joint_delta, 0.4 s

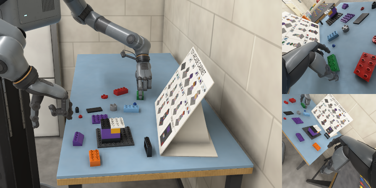R joints 6 110 -35 130 114 -21 -36, 418 -328 193, 0 0 -100, 64 76 0, 52, tips 17 0 124, 28 93 125, 6 44 75, -13 40 67. L joints -17 52 -11 110 73 -52 -51, 397 326 28, 0 1 -100, -56 83 0, 57, tips 17 3 124, 28 -96 125, 6 -44 75, -13 -40 67. Torso joints 794. Base. Camera 954 -977 617, -36 85 -39, 92 40 2

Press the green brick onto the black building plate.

R500500500500500500500501t500499500i500500500m500500500r500500500 L504494493488498506492500t500501500i500500500m500500500r500499500 B500500500
